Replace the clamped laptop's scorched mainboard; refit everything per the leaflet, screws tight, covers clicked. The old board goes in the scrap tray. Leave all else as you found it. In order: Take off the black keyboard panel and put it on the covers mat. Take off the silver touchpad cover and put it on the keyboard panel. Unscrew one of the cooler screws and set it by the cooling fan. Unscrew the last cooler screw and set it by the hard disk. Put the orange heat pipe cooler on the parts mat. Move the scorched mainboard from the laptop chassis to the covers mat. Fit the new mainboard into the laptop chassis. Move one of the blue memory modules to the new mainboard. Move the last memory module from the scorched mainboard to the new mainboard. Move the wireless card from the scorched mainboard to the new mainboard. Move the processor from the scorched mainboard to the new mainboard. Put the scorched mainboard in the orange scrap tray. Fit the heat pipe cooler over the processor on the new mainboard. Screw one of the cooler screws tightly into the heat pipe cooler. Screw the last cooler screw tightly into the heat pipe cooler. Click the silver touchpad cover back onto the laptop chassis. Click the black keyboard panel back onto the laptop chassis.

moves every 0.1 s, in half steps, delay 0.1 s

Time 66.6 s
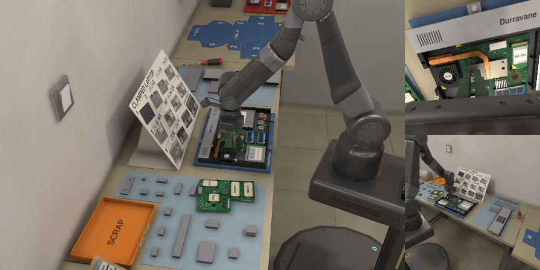C537 R521726539500600500528500596007e569591519

R502498500500500500510
hold
hold
hold
hold
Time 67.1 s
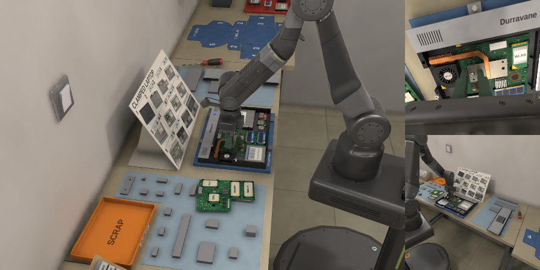C537 R521726539500600500528500596017e569591519

hold
R502500500500526500500
R502498500500570500500
R502496500500600500500
R502496500500610500500
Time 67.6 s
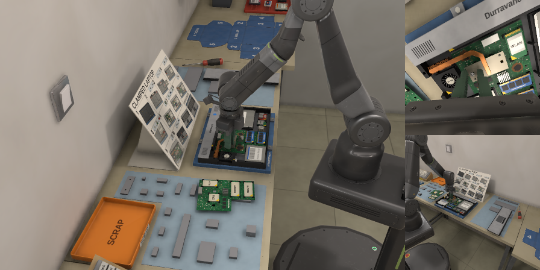C537 R521725539500600500558500581017e569591519

R502498500500612500500
R502498500500612500500
R502498500502612500500
R502500500502612500500
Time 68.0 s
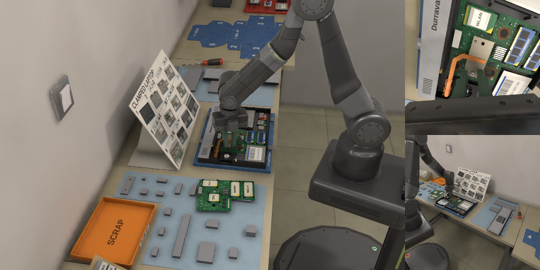C537 R521725539500600500599500511017e569590519

R502500500500612500500
R502498500500610500500
R500498500500610500500
R500500500500612500500
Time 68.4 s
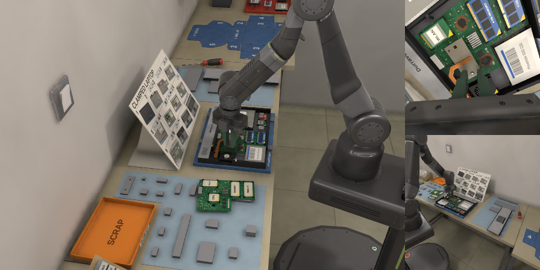C537 R521725539500600500575500434017e569590519

R502500500500612500500
R502498500500612500500
R502498500500612500500
R502498500500612500500
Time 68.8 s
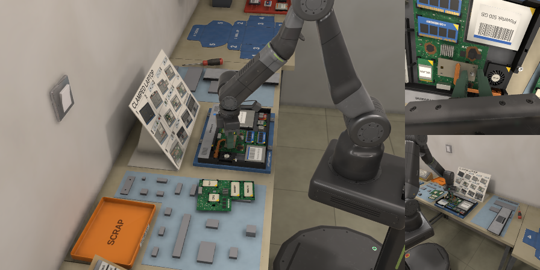C537 R521725539500600500502500400017e569590519

R502500500500612500500
R502500500500612500500
R502498500500612500500
R502498500500612500500
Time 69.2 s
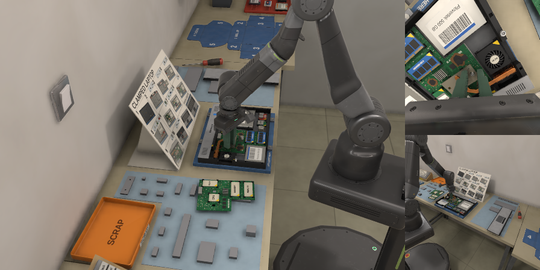C537 R521725539500600500427500432017e569590519

R502498500502612500500
R502500500502612500500
R502500500500612500500
R502498500500612502500
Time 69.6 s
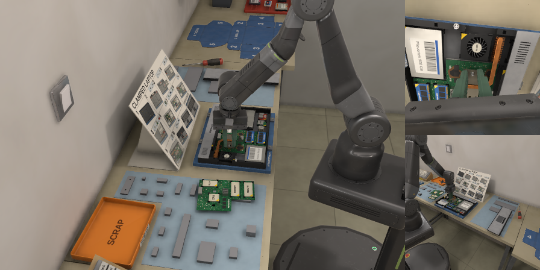C537 R521725539500600500400500509017e569590519

R502498500500610502500
R502498500500610500500
R502500500500612500500
R502502500500612500500
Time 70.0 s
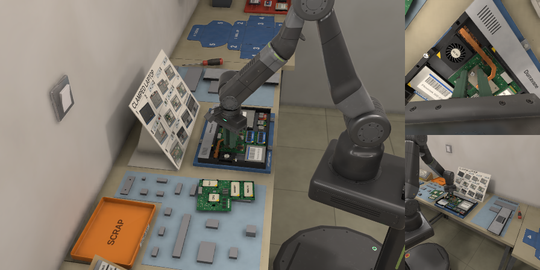C537 R521725539500600500439500579017e569590519

R502502500500588500500
R500500500500542500500
hold
R502500500
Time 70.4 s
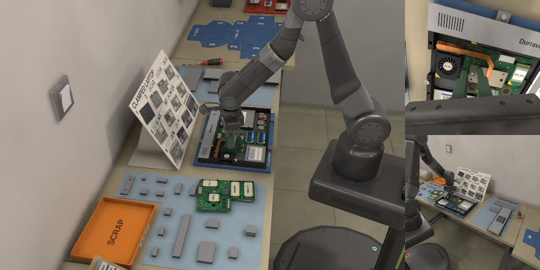C537 R521726539500600500485500599017e569591519

R502500500500500500483
hold
hold
hold
R502498500500492500500
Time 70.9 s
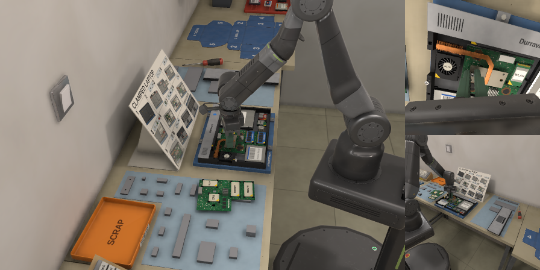C537 R521726539500600500485500599007e569591519

R502498500500454500500
R502498500500412502500
R502498500500392502500
R502498500500388500500
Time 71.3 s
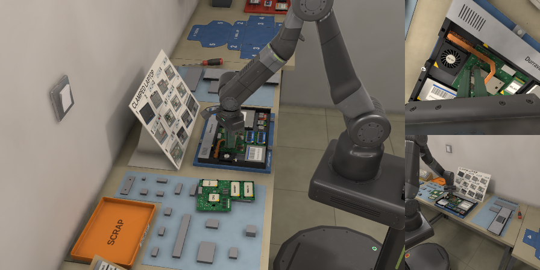C537 R521726539500600500444500583006e569591519

R502498500500388500500
R502498500500388500500
R502498500500388500500
R502498500500388500500
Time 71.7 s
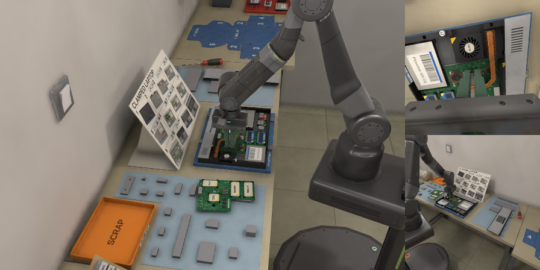C537 R521726539501600500401501515006e569591519

R502498500498388502500
R502498500498388502500
R500498500500388500500
R502498500502388500500
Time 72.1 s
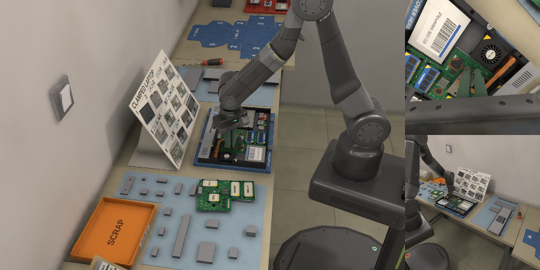C537 R521726539500600499423500437006e569591519

R502498500500388502500
R500498500500388500500
R500498500500388500500
R500498500500388500500
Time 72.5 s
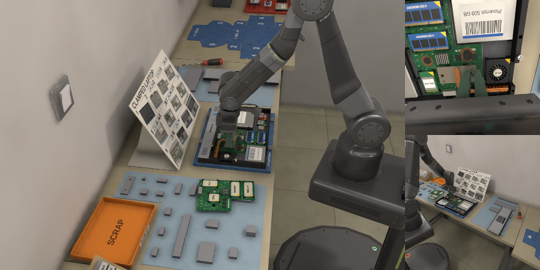C537 R521726539500600500495500400006e569591519

R500498500500388500500
R500498500500388500500
R500498500500388502500
R500498500500388502500
